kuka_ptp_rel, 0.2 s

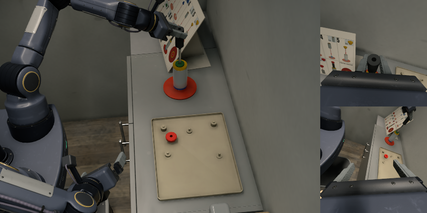R joints 28 -1 4 118 38 73 28, 347 -192 271, 16 81 -57, 89 13 43, 110. L joints 56 47 84 98 68 -57 63, 632 323 286, 82 17 -55, 20 -98 0, 31. Torso joints 504. Base. Camera 478 -696 1074, 4 65 -76, 99 -11 -4

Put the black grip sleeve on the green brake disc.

L: PTP_REL {A1 -0.06, A2 0.06, A3 -0.08, A4 -0.05, A5 -0.07, A6 0.03, A7 0.01}
L: GRIP(17.0)
